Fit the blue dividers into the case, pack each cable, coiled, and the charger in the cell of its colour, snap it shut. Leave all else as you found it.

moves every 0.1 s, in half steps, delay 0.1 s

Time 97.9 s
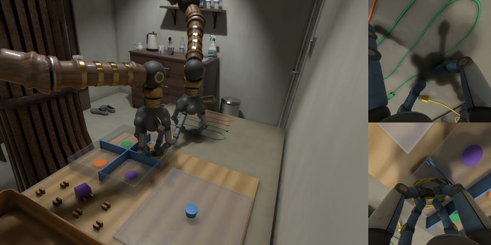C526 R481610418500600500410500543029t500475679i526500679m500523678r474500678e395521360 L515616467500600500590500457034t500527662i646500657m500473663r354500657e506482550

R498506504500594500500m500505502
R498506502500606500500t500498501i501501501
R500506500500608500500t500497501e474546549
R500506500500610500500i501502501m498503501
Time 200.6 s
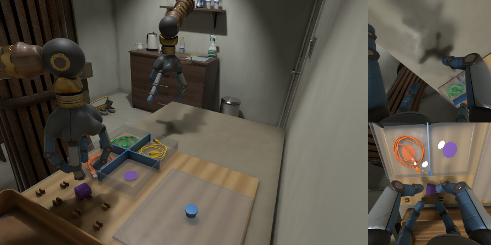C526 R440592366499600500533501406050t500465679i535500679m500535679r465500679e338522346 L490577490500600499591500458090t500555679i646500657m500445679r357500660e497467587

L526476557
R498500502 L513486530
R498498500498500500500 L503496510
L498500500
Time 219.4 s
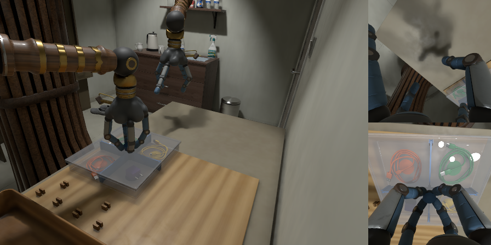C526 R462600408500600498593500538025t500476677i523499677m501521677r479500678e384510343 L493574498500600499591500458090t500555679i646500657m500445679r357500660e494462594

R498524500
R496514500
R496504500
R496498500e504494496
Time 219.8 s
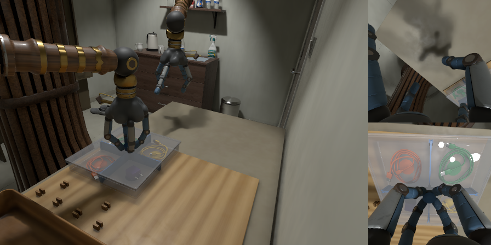C526 R462600408500600498593500538025t500476677i523499677m501521677r479500678e384510343 L494574498499600500591500458090t500555679i646500657m500445679r357500660e494462594

R498496500
R498496500500498500500
hold
hold
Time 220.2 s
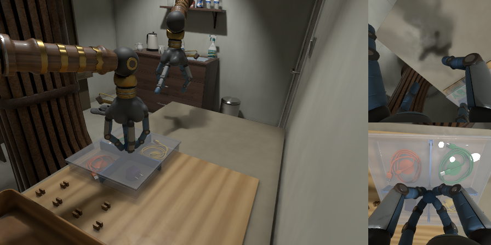C526 R462600408500600498593500538025t500476677i523500677m501521677r479500678e384509342 L494574498500600500591500458090t500555679i646500657m500445679r357500660e494462594

R498494500
R498490500
R498488500
R496488502
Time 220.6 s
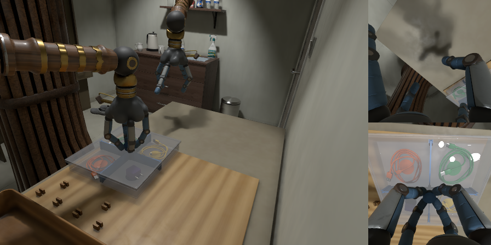C526 R462599408500600498592500538025t500476677i523500677m501521677r479500678e384509342 L494574498499600500591500458090t500555679i646500657m500445679r357500660e494462594

hold
R498494500
hold
hold
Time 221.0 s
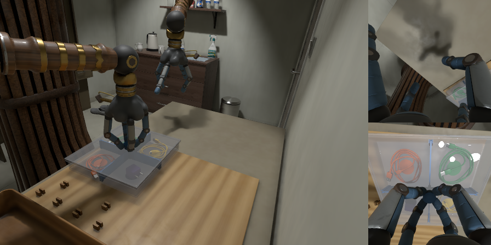C526 R462599408500600498592500538025t500476677i523500677m501521677r479500678e384509342 L494574498500600500591500458090t500555679i646500657m500445679r357500660e494462594

R498500500
R498504500
hold
R496498500t500521488i470500481m499469480r531500480
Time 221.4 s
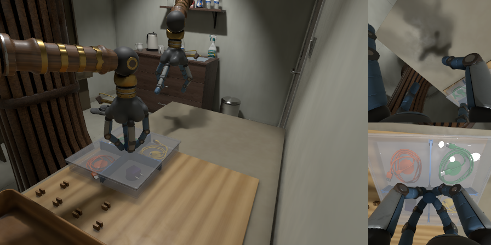C526 R462600408500600498592501538025t500476677i523499677m501521677r479500678e384509342 L494574498500600500591500458090t500555679i646500657m500445679r357500660e494462594

Rt500507497i489500495m500489495r511500495
Rt500499500i501500500m500501500r499500500
Rt500499500m500501500r499500500
Rt500498499i501500499m500501499r499500499
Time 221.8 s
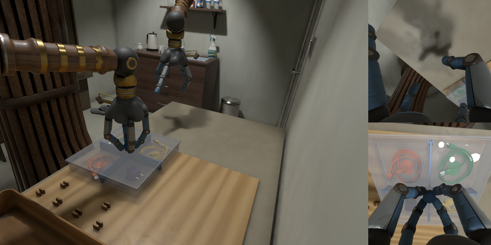C526 R462600408500600498592500538030t500473678i526500678m501523678r476500679e384509342 L494574498500600500591500458090t500555679i646500657m500445679r357500660e494462594

Rt500498499i501500499m500501499r499500499
Rt500494500i505500500m500507500r493500500
Rt500491501i510500501m499513500r487500500
Rt500494501r489500500
R498498500i506500501m499507501r494500501
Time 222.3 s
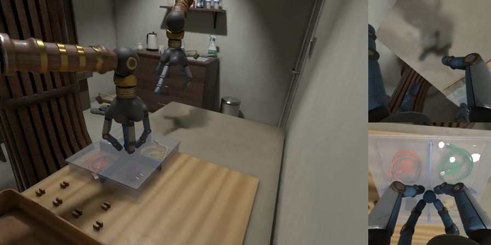C526 R462599408500600498592500538046t500466678i532500678m501532678r468500678e384509342 L494574498500600500591500458090t500555679i646500657m500445679r357500660e494462594

R498494500
R498472500t500499500
R496446498
R489428489
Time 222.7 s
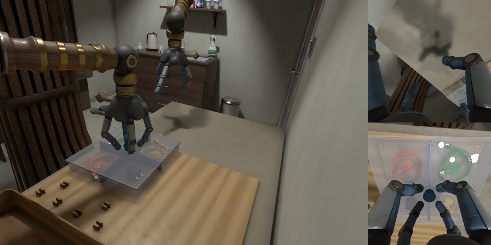C526 R462595408500600498592500538052t500465678i536500679m500536679r464500679e384507341 L494574498499600500591500458090t500555679i646500657m500445679r357500660e494462594

R480420478e487462470
R463424455e463456457
R445430433e435454450
R437436420e417456450
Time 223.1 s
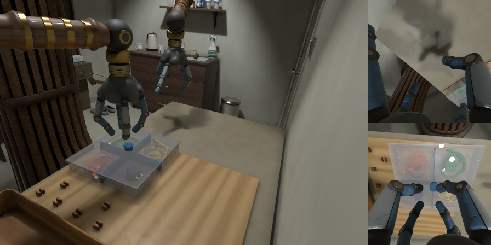C526 R456579401501600498592500538052t500464678i536500679m500536679r464500679e375498332 L494574498499600499591500458090t500555679i646500657m500445679r357500660e494462594

R435442420e415454456
R445454433e428460465
R459466451e448468476
R477482473
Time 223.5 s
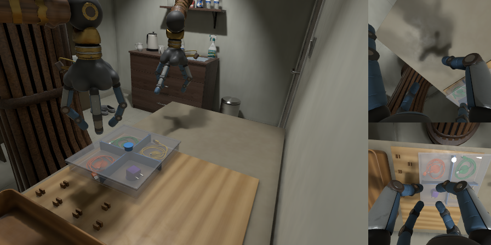C526 R444567385501600499592499538053t500464678i536500679m500536679r464500679e358490324 L493574498500600500591500458090t500555679i646500657m500445679r357500660e494462594

hold
hold
hold
hold
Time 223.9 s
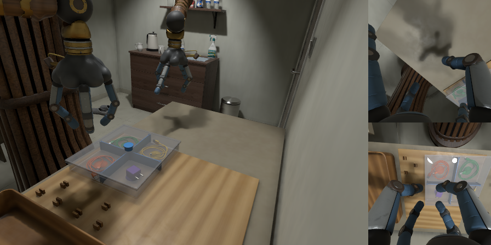C526 R442566383500600498592500538052t500464678i536500679m500536679r464500679e357489324 L494574498500600500591500458090t500555679i646500657m500445679r357500660e494462594

hold
hold
hold
hold
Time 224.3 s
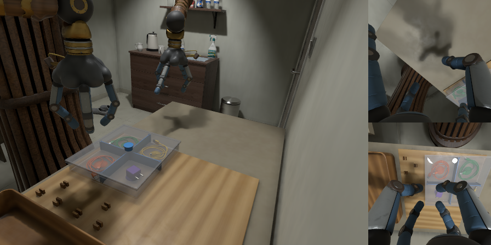C526 R442566383500600498592500538053t500464678i536500679m500536679r464500679e357489324 L494574498500600500591500458090t500555679i646500657m500445679r357500660e494462594

hold
hold
hold
hold
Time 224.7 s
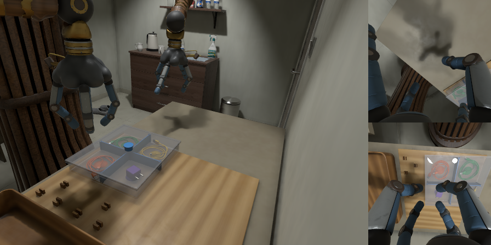C526 R442566383500600498592501538052t500464678i536500679m500536679r464500679e357489324 L494574498500600500591500458090t500555679i646500657m500445679r357500660e494462594

done
